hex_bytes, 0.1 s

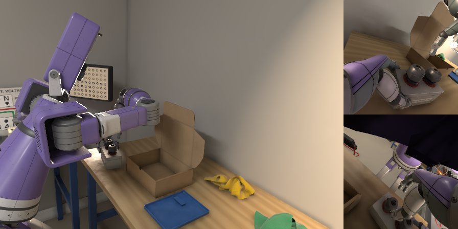R -261 480 1134, 0 100 0, -68 0 -73, 58, tips 14 10 125, 24 83 125, 6 83 125, -10 40 66. L -301 581 1213, 38 54 -75, -90 1 -44, 70, tips 15 -5 124, 23 -90 126, 7 -90 125, -10 -43 55. Base. Camera 626, 2 29 96, 100 -6 0

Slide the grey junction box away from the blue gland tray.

8008037998008008006028008008008008008008008008008008008008008008008008008006BD800800800800800800800800800800800800800800800
